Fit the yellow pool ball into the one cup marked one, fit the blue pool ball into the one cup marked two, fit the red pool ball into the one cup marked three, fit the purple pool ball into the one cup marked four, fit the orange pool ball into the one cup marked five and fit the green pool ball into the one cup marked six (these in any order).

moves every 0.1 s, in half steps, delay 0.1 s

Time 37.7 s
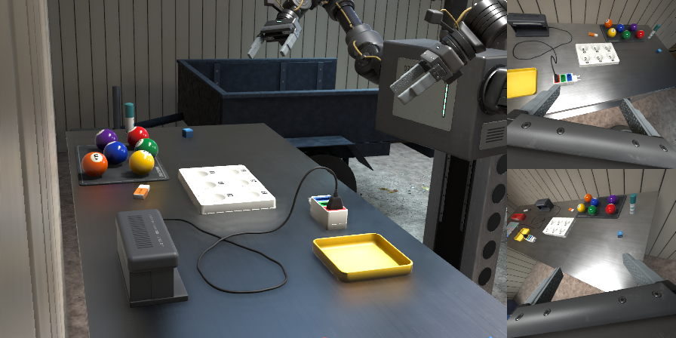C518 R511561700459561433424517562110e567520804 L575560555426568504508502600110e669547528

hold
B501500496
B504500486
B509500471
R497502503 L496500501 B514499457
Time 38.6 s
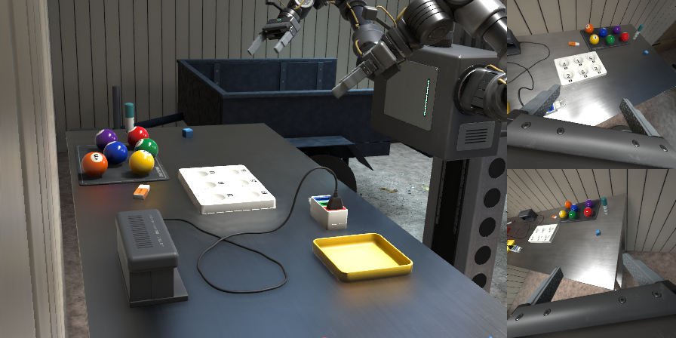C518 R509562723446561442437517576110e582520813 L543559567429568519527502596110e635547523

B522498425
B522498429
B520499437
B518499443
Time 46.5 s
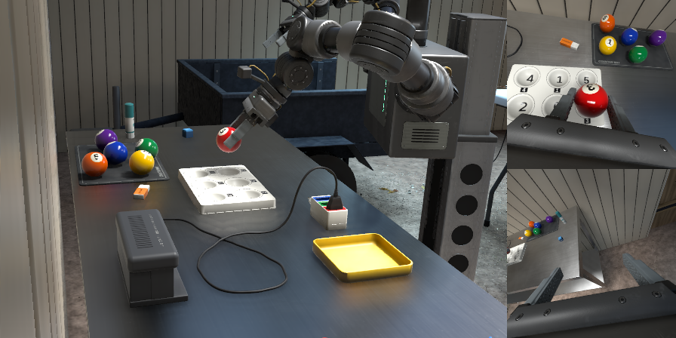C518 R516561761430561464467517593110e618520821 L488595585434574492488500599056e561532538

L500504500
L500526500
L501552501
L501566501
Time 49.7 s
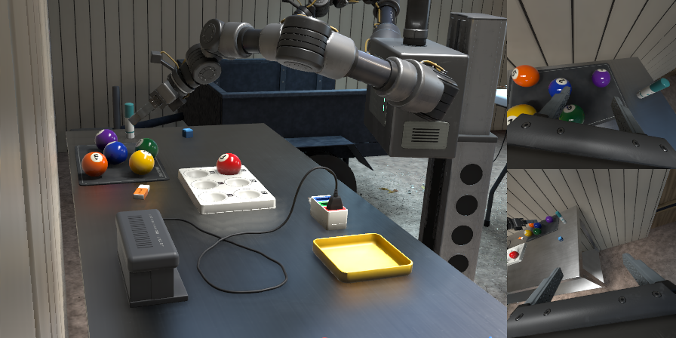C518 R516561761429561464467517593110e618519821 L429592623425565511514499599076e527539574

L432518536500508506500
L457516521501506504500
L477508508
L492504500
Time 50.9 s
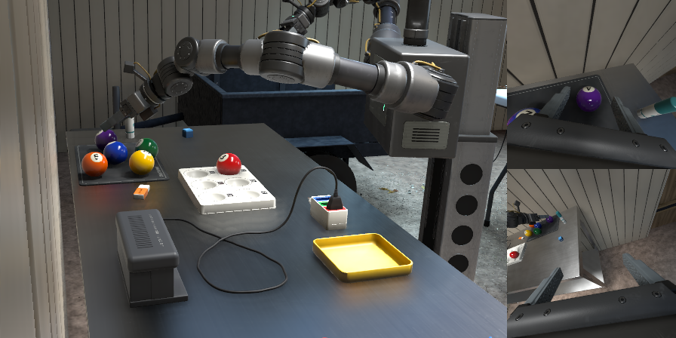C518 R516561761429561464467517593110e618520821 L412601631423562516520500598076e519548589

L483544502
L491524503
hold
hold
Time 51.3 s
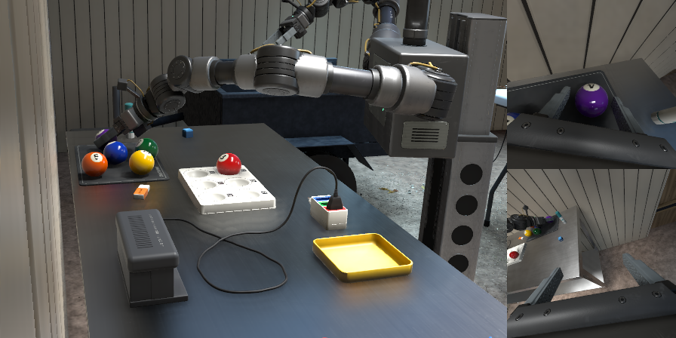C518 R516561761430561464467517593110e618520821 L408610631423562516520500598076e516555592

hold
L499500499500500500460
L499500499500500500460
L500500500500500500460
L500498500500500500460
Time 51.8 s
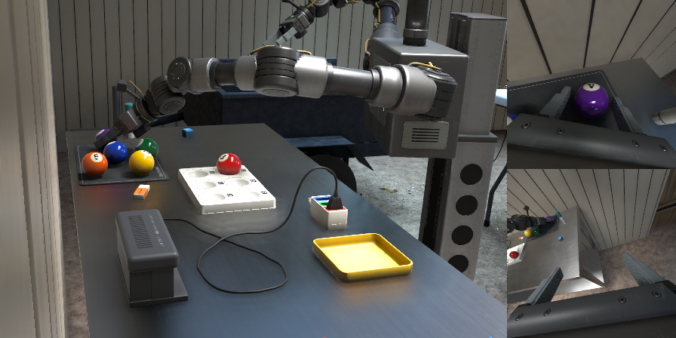C518 R516561761430561464467517593110e618520821 L408611632423562516520500598060e516556592

L501498499500500500460
L501498499500500500490
L503496497500500500490
L510476490500498500490
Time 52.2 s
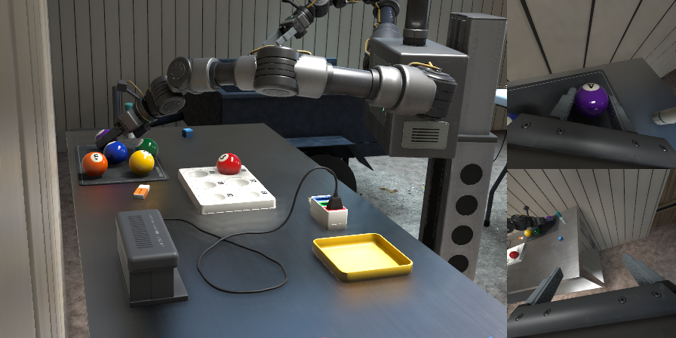C518 R516561761430561464467517593110e618520821 L408611632423562516520501598056e516556592

L518450478501494499500
L537432457501490499500
L553428437500486497500
L565438423502484496500e541440426
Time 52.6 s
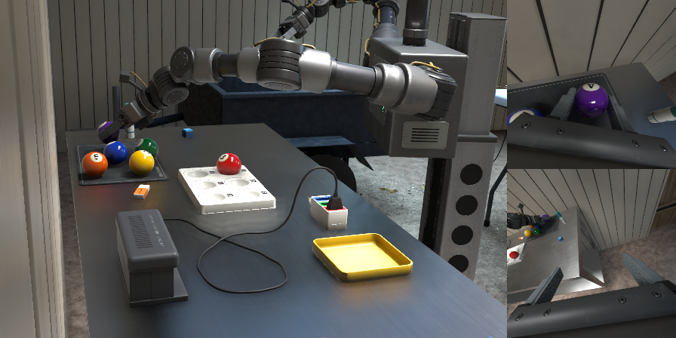C518 R516562761430561464467517593110e618520821 L412603627423562513517500599056e519550587

L570450416500482494500
L574464412500482494500
L577468409500482494500
L578478408500482494500
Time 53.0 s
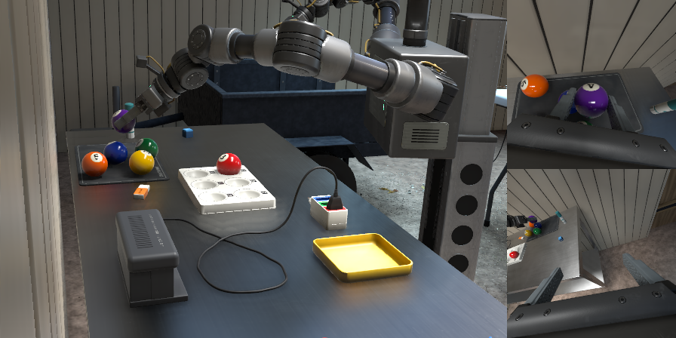C518 R516562761430561464467517593110e618520821 L425593611423564504505499600056e528540572

L578482405500482494500
L577488407502482496500
L580492407502482496500e562488431
L580498407500482494500e563490436
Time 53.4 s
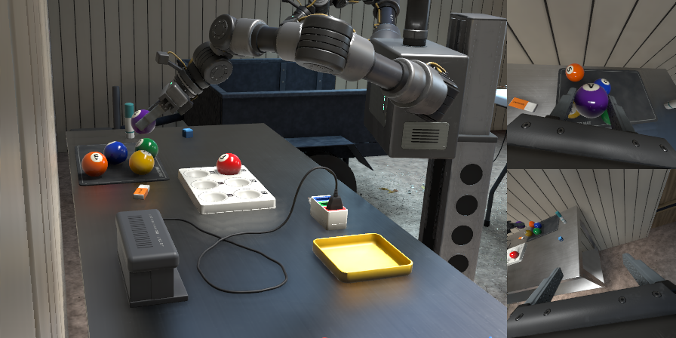C518 R516561761430561464467517593110e618520821 L442589591425566495492498600056e542535553

L580500407500482494500e563496439
L578502405500482494500e566504439
L578506405500482494500e567510440
L578510405500482494500e570512443
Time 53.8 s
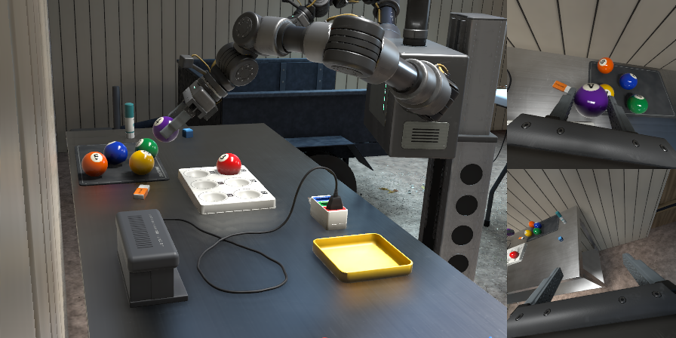C518 R516562761430561464467517593110e618520821 L458589572429569486480499598056e555536541

L580512407499482496500
L580516407499482496500
L577520409500482494500
L566522422502484496500
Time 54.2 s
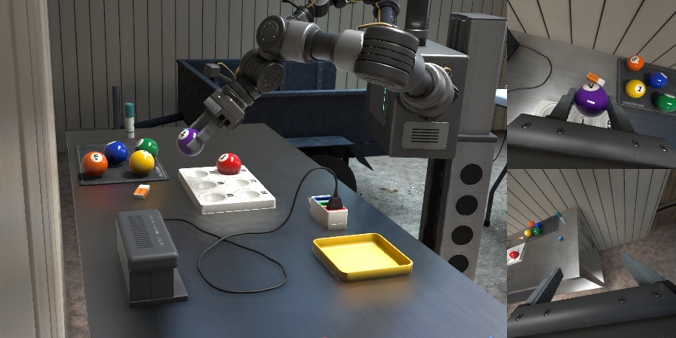C518 R516561761430561464467517593110e618520821 L473591554432570478468499595056e569541530

L552520438500488497500
L533514462500492497500
L518508481
hold
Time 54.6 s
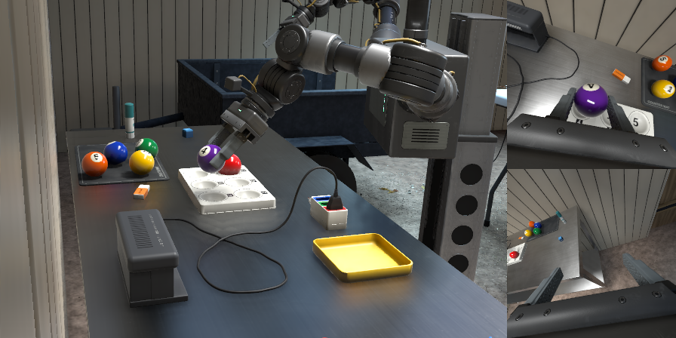C518 R516561761430561464467517593110e618520821 L482595543436572473461500592056e575545526

L501500499
hold
hold
hold
L500528503
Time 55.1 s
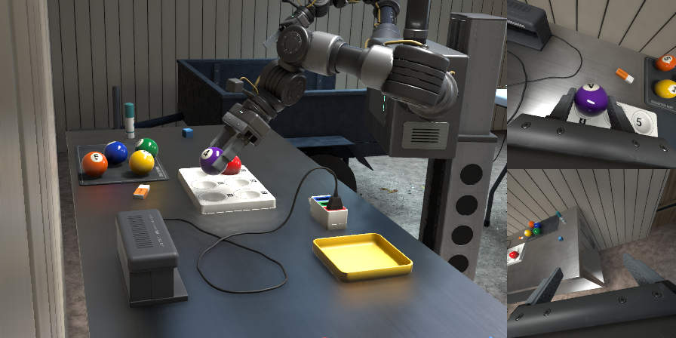C518 R516561761430561464467517593110e618520821 L483595543436572473461500592056e575545526

L501554504
L501568501
L501562499e499520496
L503546500
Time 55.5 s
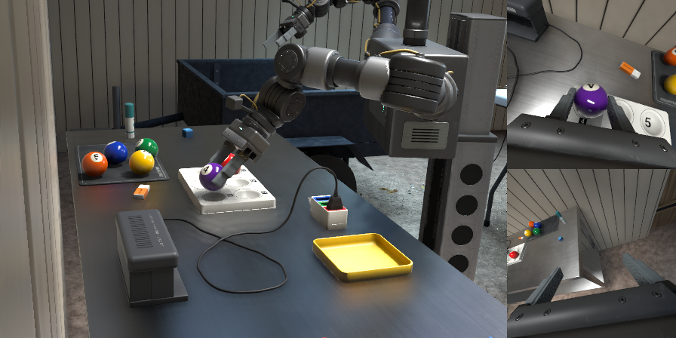C518 R516561761430561464467517593110e618520821 L483607543436572473461500592056e575550525

L501528501
hold
L500504500
hold
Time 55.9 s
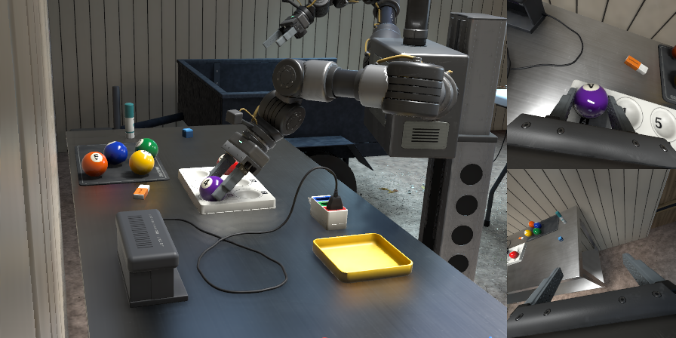C518 R516561761430561464467517593110e618520821 L483610543436572473461500592056e575551525

hold
hold
L501500501500500500520
hold
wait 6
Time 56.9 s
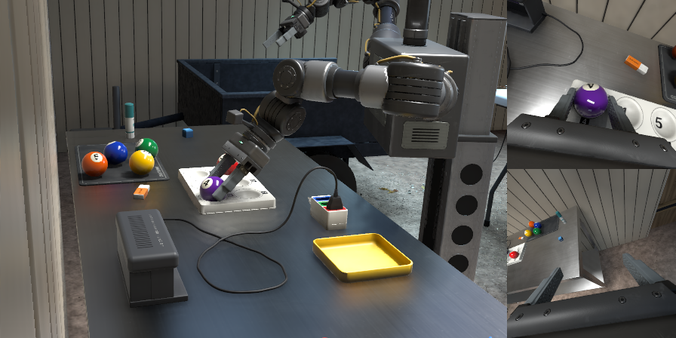C518 R516561761430561464467517593110e618520821 L483611543436572473461500592064e575551525

hold
hold
L503486503
L510462507
L505438523499504501500
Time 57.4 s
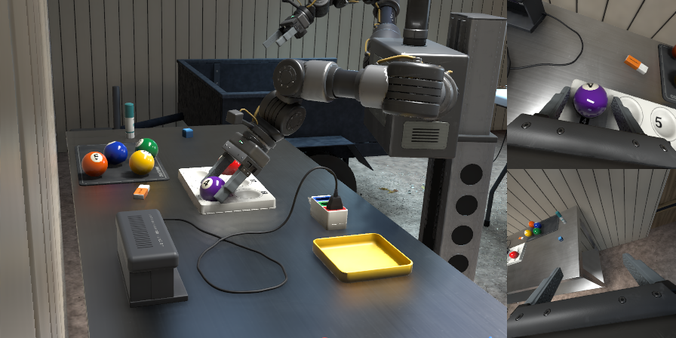C518 R516561761430561464467517593110e618520821 L483610543436572473461500592076e575551525

L490420545499510501500
L468422565499514501500
L446436577500516500500e449446539
L432458582500518500500e440454545
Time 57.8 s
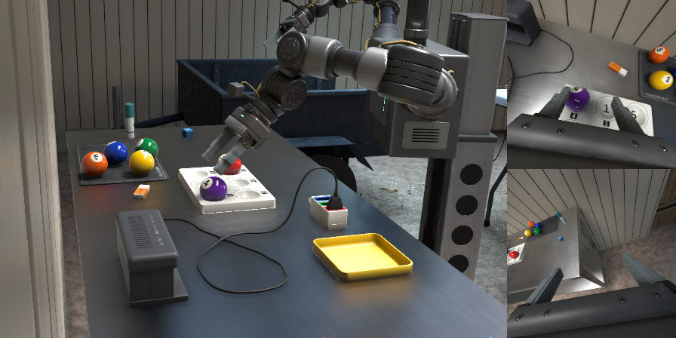C518 R516561761429561464467517593110e618520821 L481596551434571477466500594076e572544528

L425474584499520501500e436464549
L419486583500520503500e433474551
L416496581500518503500
L414506580500518503500
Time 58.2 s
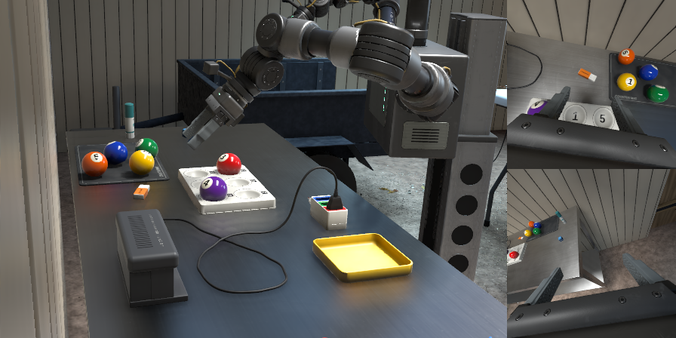C518 R516561761430561464467517593110e618520821 L465590569431571486480500598076e556535540

L414516578500518503500
L420524566500518503500
L433528551500516503500
L455526534500510503500
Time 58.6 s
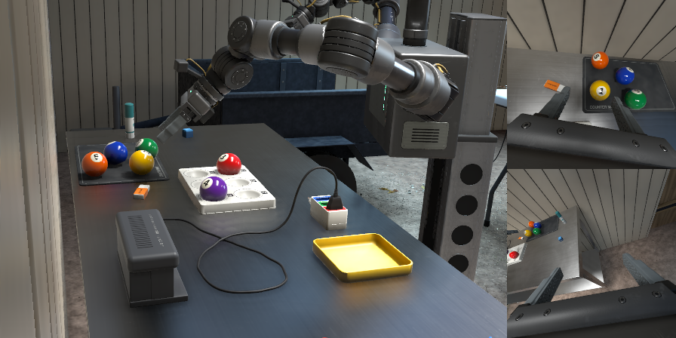C518 R516562761430561464467517593110e618520821 L450592583429570493491500600076e546536548

L475518518500506503500
L490508507
hold
hold
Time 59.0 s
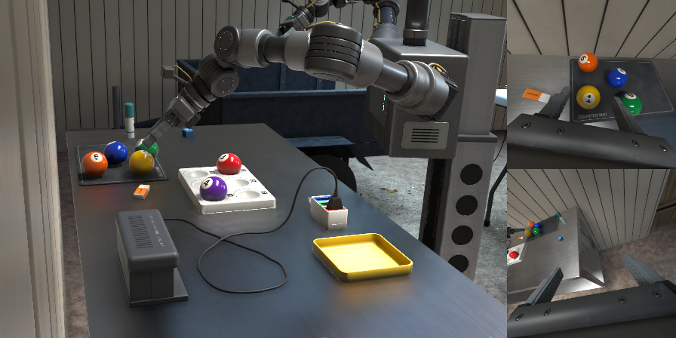C518 R516561761430561464467517593110e618520821 L444596588428569497496500600076e541539552

L490528498
L480554496
L476570495
L477562496
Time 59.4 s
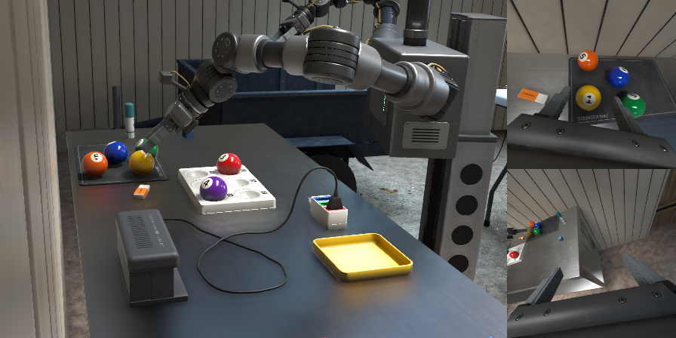C518 R516561761430561464467517593110e618520821 L441603587428569497496500600076e539544552

L485544498e487520507
L492524500
hold
L500504500
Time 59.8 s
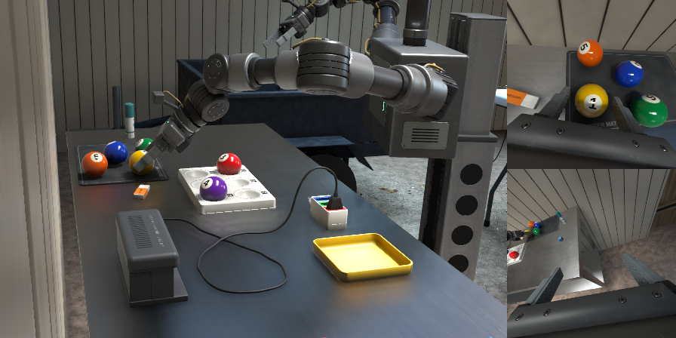C518 R516561761430561464467517593110e618520821 L439610587428569497496500600076e537547553

hold
hold
L500498500500500500460
L500498500500500500460
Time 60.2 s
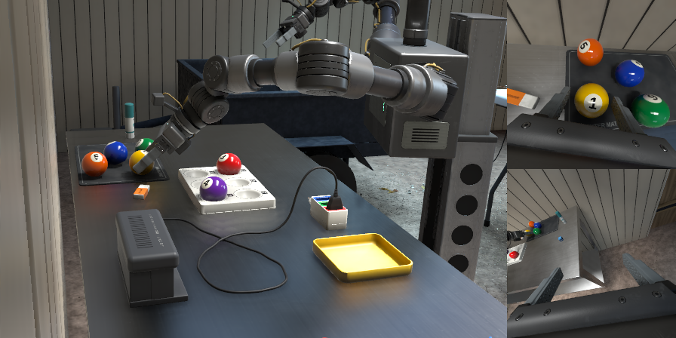C518 R516561761430561464467517593110e618520821 L439611587428569497496500600072e537547553

L500500500500500500460
L500500500500500500460
L500500500500500500490
L500500500500500500490
L503488497500500500490
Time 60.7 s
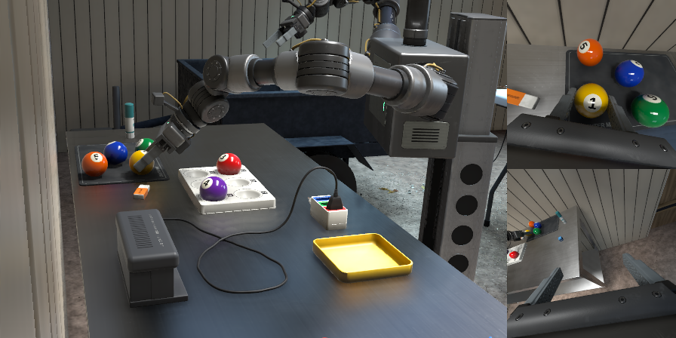C518 R516561761430561464467517593110e618520821 L438611587428569497496500600056e537547553

L509466495501498499500
L522440485501496499500
L540422476500492497500
L556422464500490497500
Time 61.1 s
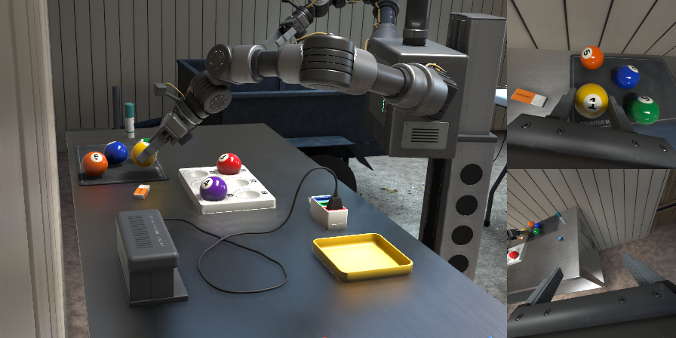C518 R516562761430561464467517593110e618520821 L441604585428570496494500600056e539544552

L571436453500490494500
L580456445500490494500e562472456
L586472442500490494500e567482451
L588486442500490494500e568494450
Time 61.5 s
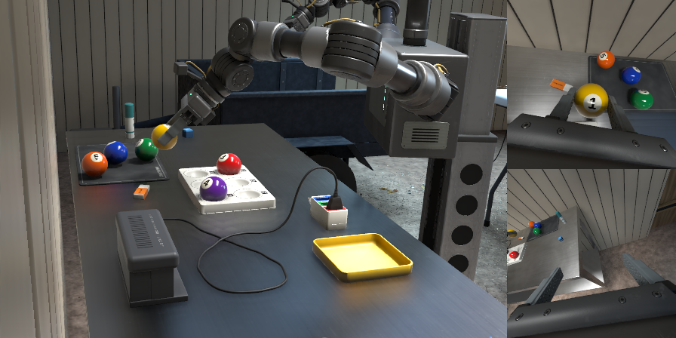C518 R516561761430561464467517593110e618520821 L457592574431572491486500599056e552536542

L590500441500490494500e570504449
L583512445502490496500
L570520454502492496500
L549522468500494497500
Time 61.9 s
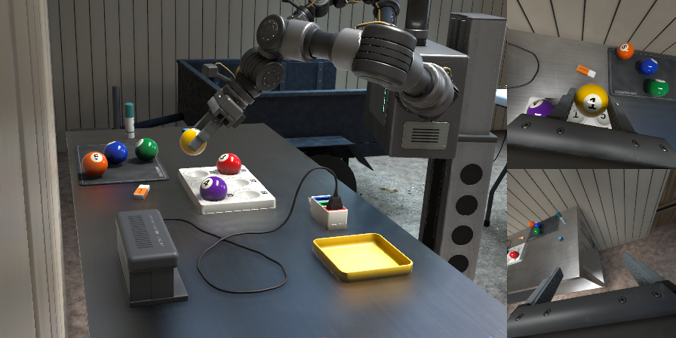C518 R516561761430561464467517593110e618520821 L472592565433574487481499598056e562538535

L528516483
L510508493
hold
hold
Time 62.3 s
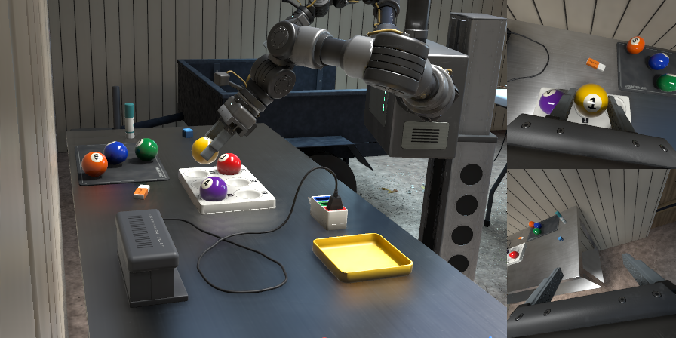C518 R516561761430561464467517593110e618520821 L477595561434574486479500598056e568541531

hold
L500526500
L500554503
L500570503
L500562500
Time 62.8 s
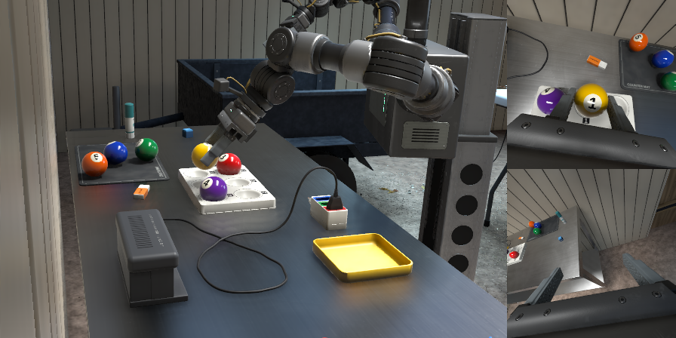C518 R516561761430561464467517593110e618520821 L477600561435574486479500598056e567543531

L501544499
L503528500
L501512501
hold
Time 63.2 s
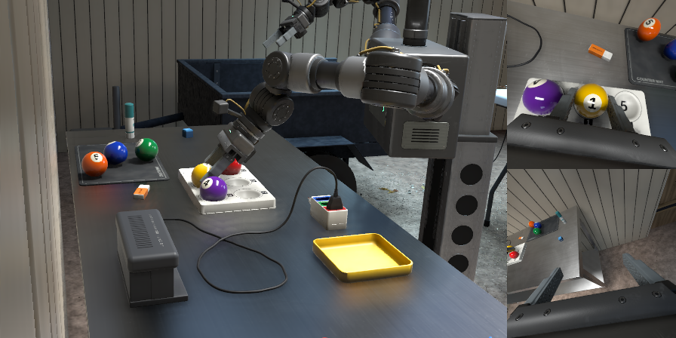C518 R516561761430561464467517593110e618520821 L477610561435574486479500598056e566548529

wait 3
L499500501
hold
hold
L499500501501500499514
L499500501501500499509
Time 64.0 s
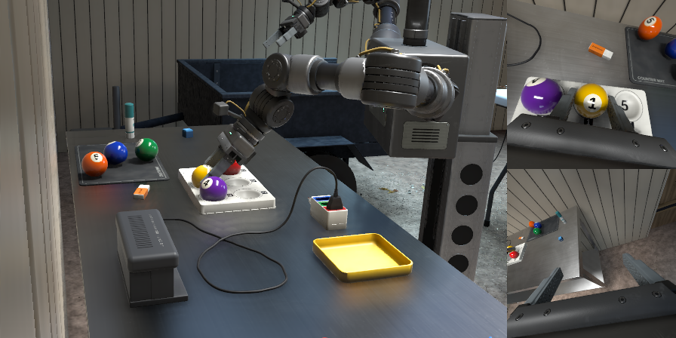C518 R516561761430561464467517593110e618520821 L477611561435574486479500598061e566548530

hold
hold
hold
hold
L503486500
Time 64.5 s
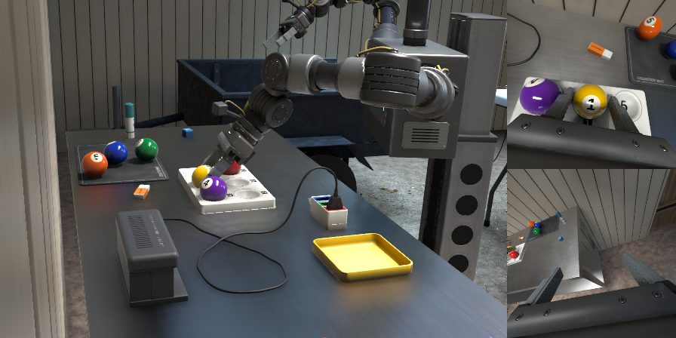C518 R516561761430561464467517593110e618520821 L477611562435575486479500598065e565548530

L507462504e504476504
L491438514499500501500e494462514
L461428525498502504500e471458530
L427434533498504504500e452460542
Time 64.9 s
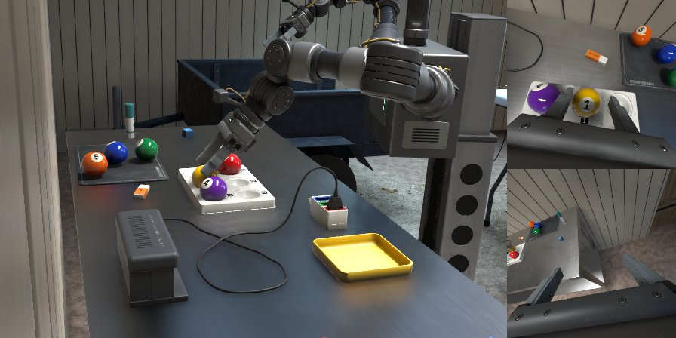C518 R516561761429561464467517593110e618520821 L476602563434574486479500598065e566544531

L404448538498506504500e439466552
L395466537498506504500e433476557
L390478537500506506500e428488561
L388488536500506506500e428494564
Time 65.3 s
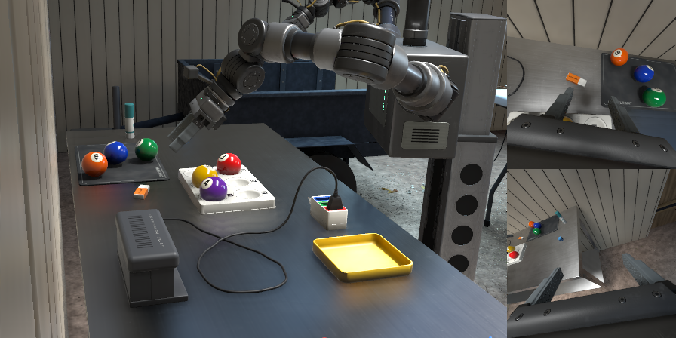C518 R516562761430561464467517593110e618520821 L457593570432572488483500599065e554538540

L387494534498506507500
L388502533498506507500
L388510533498504507500
L396518529500504506500
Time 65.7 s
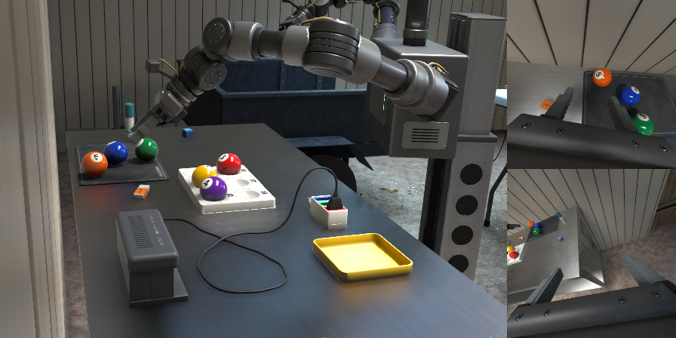C518 R516561761429561464467517593110e618520821 L432592578429570491487500599065e537539558

L413522524500504506500
L440520515500504506500
L467514506
L486508499
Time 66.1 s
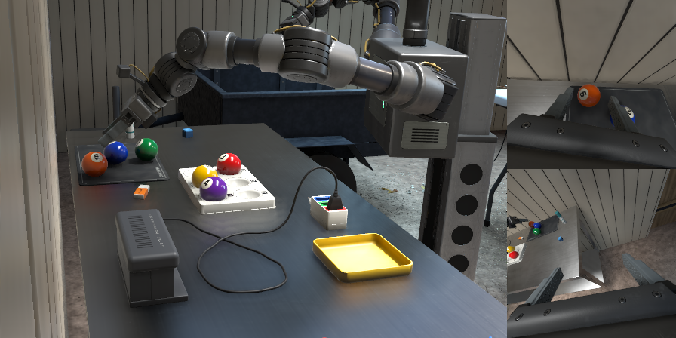C518 R516562761430561464467517593110e618520821 L419596582427568493489500599065e529543567

hold
hold
hold
hold
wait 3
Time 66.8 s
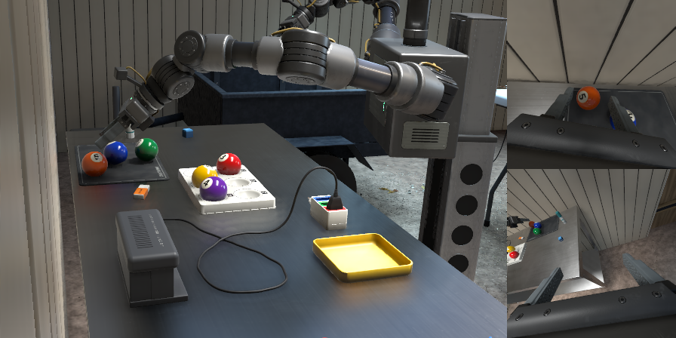C518 R516561761430561464467517593110e618520821 L418596582426567492489500599065e528544568

L503500500
hold
hold
hold
L490526498500500500511
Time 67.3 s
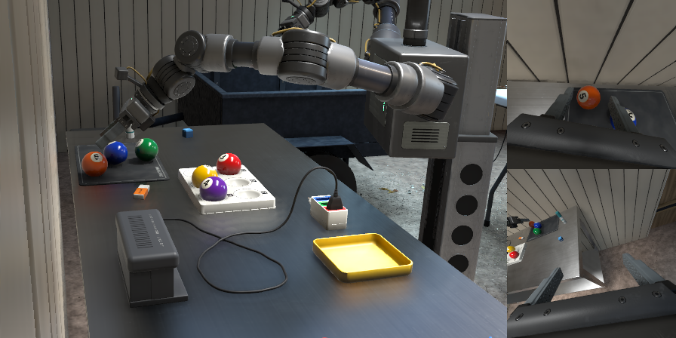C518 R516561761430561464467517593110e618520821 L419596582426567492489500599065e528544567

L480552496
L475568496
L475562496
L483544497
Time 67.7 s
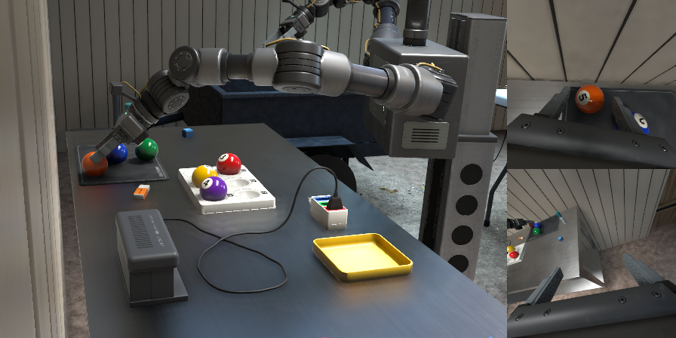C518 R516561761430561464467517593110e618520821 L415606581427568492489499599076e526549569

L492526500
hold
hold
hold
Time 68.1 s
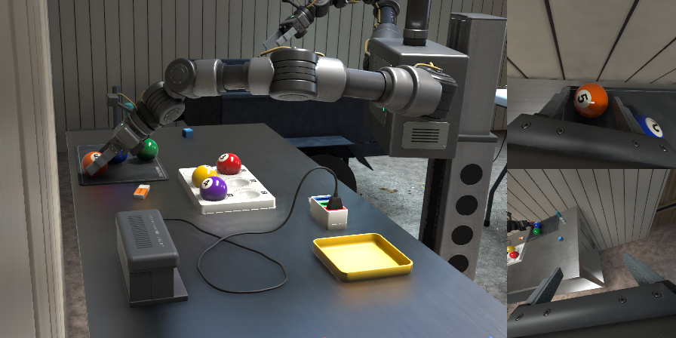C518 R516561761430561464467517593110e618520821 L413611581426567492489500599076e524554571

L500500500500500500460
L500500500500500500460
L500500500500500500460
L501500499500500500460
L501496499500500500490
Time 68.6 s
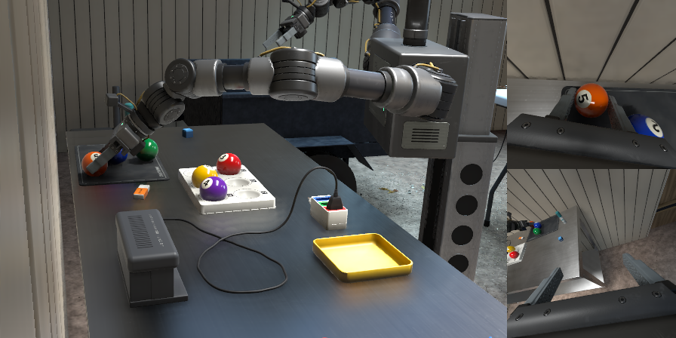C518 R516561761430561464467517593110e618520821 L413611581426567492489500599056e524554571

L509476497499500499490
L518452499500498497490
L541432500502496496500
L562426499502494493500e538434467
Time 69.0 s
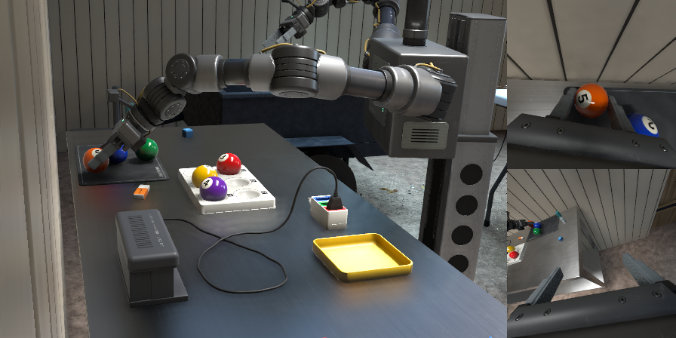C518 R516562761430561464467517593110e618520821 L415607581427568492489500599056e525551570

L582432497502494493500
L593446498500494492500
L601464497500494492500
L605476498502494490500
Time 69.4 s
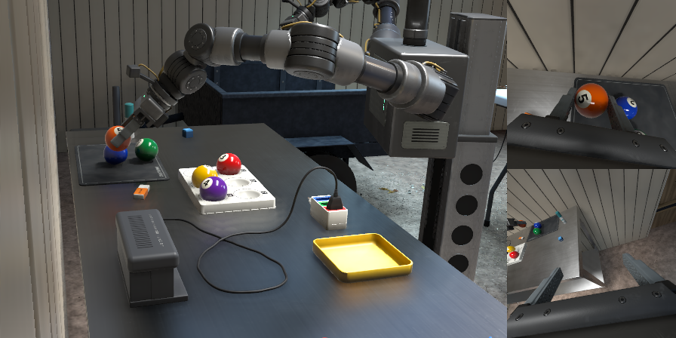C518 R516561761430561464467517593110e618520821 L429594580430571490485500599056e533539562

L608486498502494490500
L608492498502494490500
L609502497502494490500e550482459
L606510497502494490500e547486462
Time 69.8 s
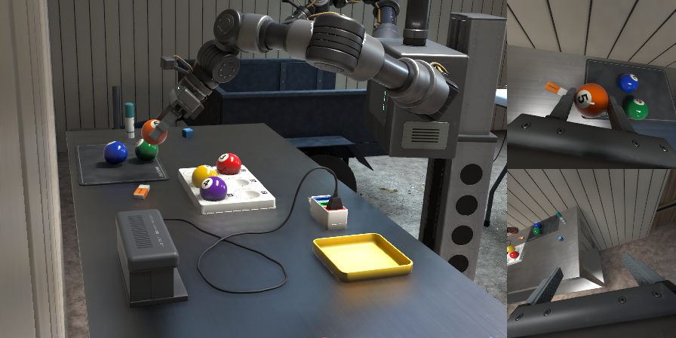C518 R516561761430561464467517593110e618520821 L450591580435575487481500598056e543535552

L593518498500496492500e536494469
L572520498502496493500e525500477
L545518499
L523512501500498497500
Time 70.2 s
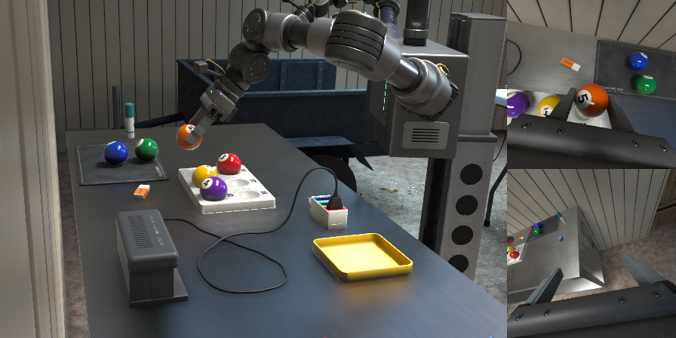C518 R516561761430561464467517593110e618520821 L468594579439578486478500597056e551533545

hold
hold
hold
hold
